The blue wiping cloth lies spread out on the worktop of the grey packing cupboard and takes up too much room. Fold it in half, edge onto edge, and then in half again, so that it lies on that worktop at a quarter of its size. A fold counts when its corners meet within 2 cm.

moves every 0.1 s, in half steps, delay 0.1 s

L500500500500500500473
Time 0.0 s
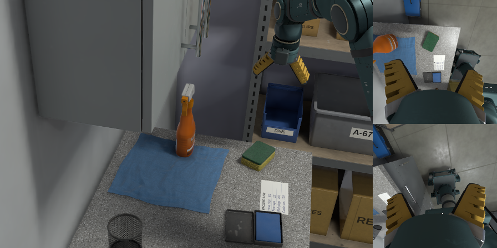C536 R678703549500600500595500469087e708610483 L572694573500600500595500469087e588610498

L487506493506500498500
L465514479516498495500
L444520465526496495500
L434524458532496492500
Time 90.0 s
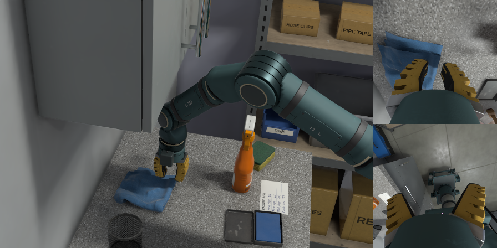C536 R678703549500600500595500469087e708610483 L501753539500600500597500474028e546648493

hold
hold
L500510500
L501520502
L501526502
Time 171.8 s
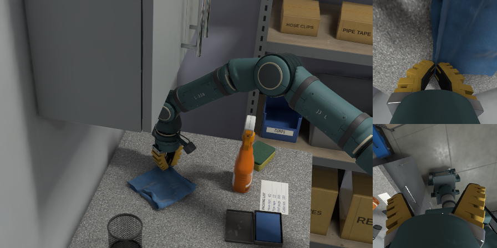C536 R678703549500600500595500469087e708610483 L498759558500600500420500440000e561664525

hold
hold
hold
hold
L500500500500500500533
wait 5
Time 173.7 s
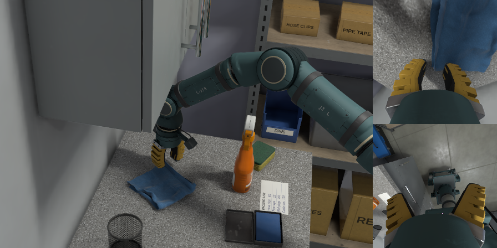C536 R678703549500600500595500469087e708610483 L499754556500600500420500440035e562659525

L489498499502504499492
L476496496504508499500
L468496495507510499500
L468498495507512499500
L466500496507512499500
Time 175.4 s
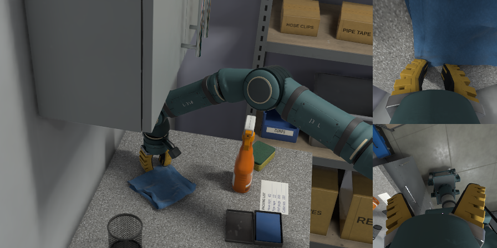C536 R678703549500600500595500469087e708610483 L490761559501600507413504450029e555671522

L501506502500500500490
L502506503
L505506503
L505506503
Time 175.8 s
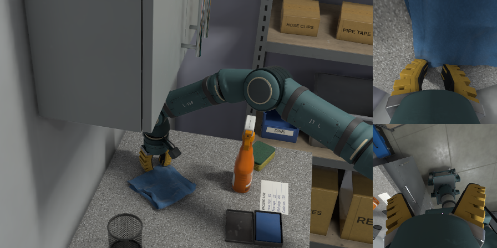C536 R678703549500600500595500469087e708610483 L490761559501600507413504450029e555671522

L505506503500500500490
L508506504
L508504504
L508504504
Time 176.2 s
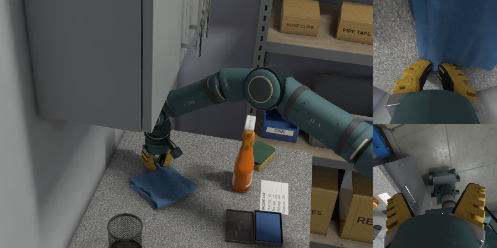C536 R678703549500600500595500469087e708610483 L492761559501600507413504450014e556670522

L505504503500500500497
L504504502
hold
hold
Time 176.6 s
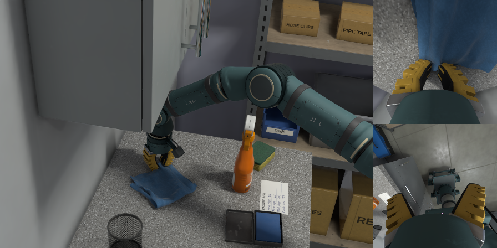C536 R678703549500600500595500469087e708610483 L493761560501600507413504450014e556669523

hold
L501492502
L503480500
L502468499497494500500
L503464495494490499509
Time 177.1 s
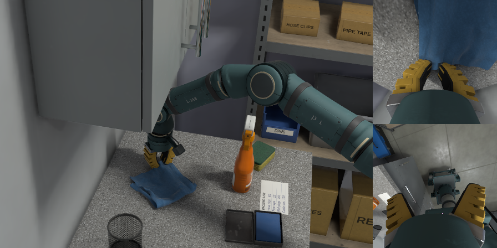C536 R678703549500600500595500469087e708610483 L493759560501600506414504450015e557668523

L511468489494486499500e512466499
L519480479493482501500e514462499
L522488480493484501500
L519492482493488501500
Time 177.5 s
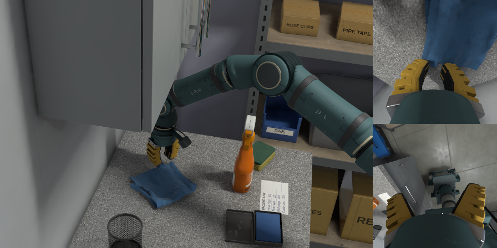C536 R678703549500600500595500469087e708610483 L496753557500600502420501440026e559661523

L510496490
hold
hold
hold
hold
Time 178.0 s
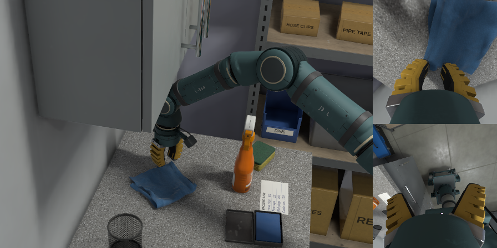C536 R678703549500600500595500469087e708610483 L498752555500600500422500438026e561658524

L504510502498504504503
L507518505495508507500
L509524508492512509500
L509524508495512509500
L509524505497508505500
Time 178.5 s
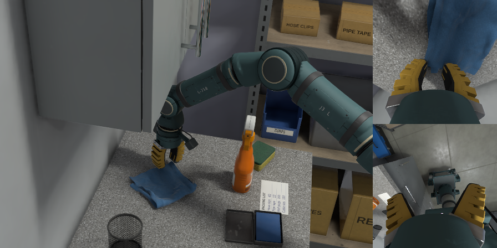C536 R678703549500600500595500469087e708610483 L499755556496600497419495442031e563660526

L505520503498502501497
L505518503
L502516503
L501512502500500500505
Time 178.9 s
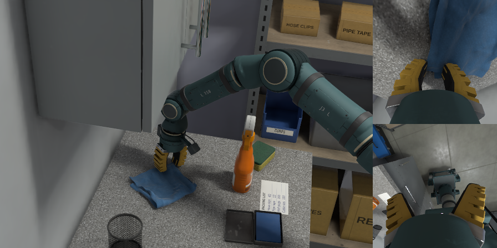C536 R678703549500600500595500469087e708610483 L500760557494600495417492444031e564662528

L500510500
L502506499500500500509
hold
L501506502500500500500
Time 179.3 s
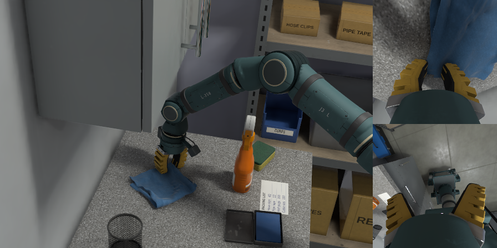C536 R678703549500600500595500469087e708610483 L500761557493600495417492444028e564663528

L501506502500500500490
hold
hold
hold
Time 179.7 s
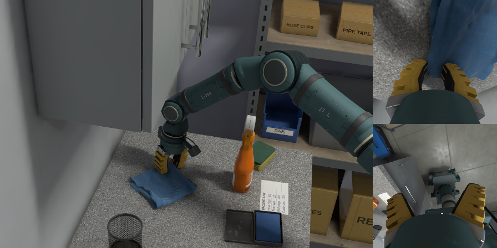C536 R678703549500600500595500469087e708610483 L501761557493600495417492444026e564663528

L499504498500500500490
L496504498
L495504497
L493504495
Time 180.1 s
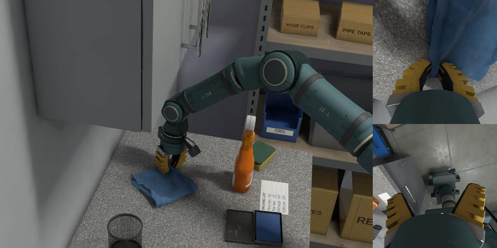C536 R678703549500600500595500469087e708610483 L500761557492600495417491444014e564663528

L492504493
hold
hold
hold
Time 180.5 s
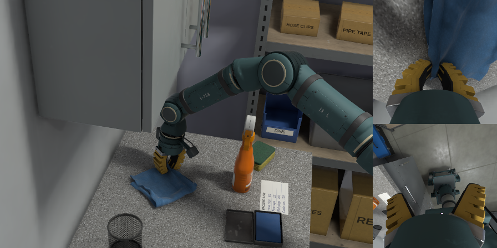C536 R678703549500600500595500469087e708610483 L499762557493600495417491444014e563663528

L499502498499500498493
L498500497499500498493
L496498495500500500493
L496496495500500500495
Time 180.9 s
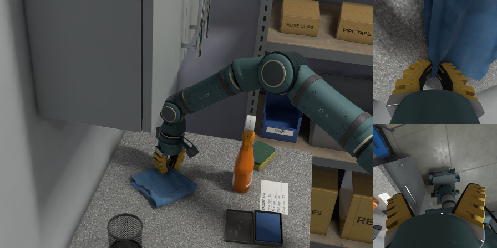C536 R678703549500600500595500469087e708610483 L499761556493600495417491444009e563663527

L496496498
L496498498
hold
L499500498
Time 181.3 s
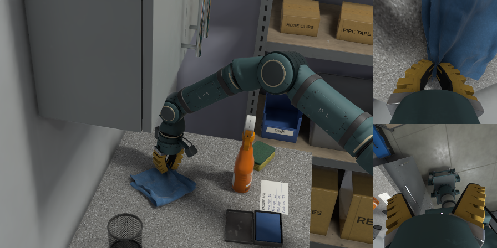C536 R678703549500600500595500469087e708610483 L498761556493600495417491444005e563663527

L500500500500500500490
hold
L500500500
hold
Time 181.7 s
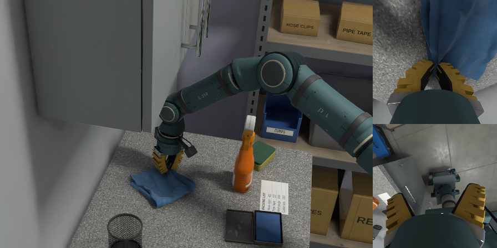C536 R678703549500600500595500469087e708610483 L498761556493600495417491444003e563663527

L500500500500500500516
hold
hold
hold
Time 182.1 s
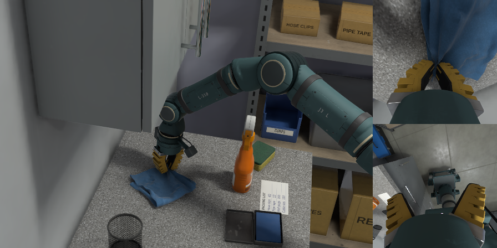C536 R678703549500600500595500469087e708610483 L498761556493600495417491444002e563663527

hold
hold
L500498500
L500488500500500500497
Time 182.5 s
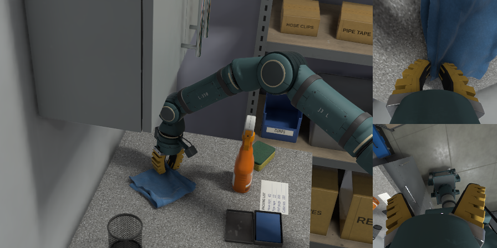C536 R678703549500600500595500469087e708610483 L498761556493600495417491444018e563663527

L500478500502500499497
L503470495503500495500
L505470491505500491500
L506472488505500491500
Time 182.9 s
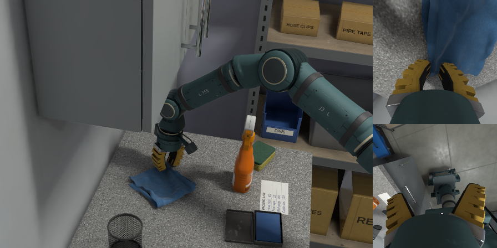C536 R678703549500600500595500469087e708610483 L498757555494600496417493444018e563660526

L507480487505500491500
L507488492
hold
L500500500
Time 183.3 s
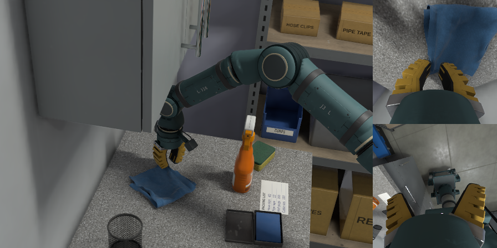C536 R678703549500600500595500469087e708610483 L500753553500600500417500444018e562656523

hold
hold
hold
L494500499500516500508
L492498499500532500500
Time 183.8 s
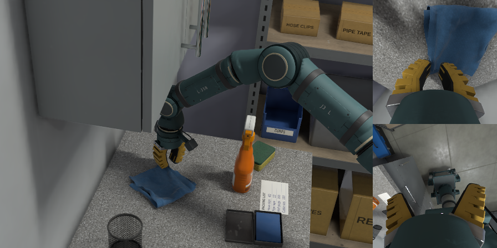C536 R678703549500600500595500469087e708610483 L499752553500600499417500445018e562656523

L489498496500540500500
L490498497500540500500
L489498496500542500500
L489498499500540500500
